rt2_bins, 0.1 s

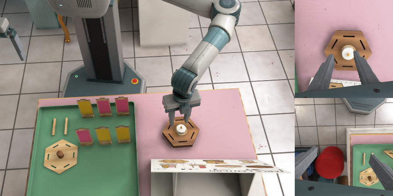R 494 -167 1149, 0 0 -100, 0 100 0, 128. L 580 489 933, 1 0 -100, -35 94 0, 48. Base. Camera 1227 446 2055, -55 -7 -83, -11 99 -1

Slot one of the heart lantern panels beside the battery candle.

0 128 128 128 128 128 128 0 124 113 137 128 128 154 160 128 128 128
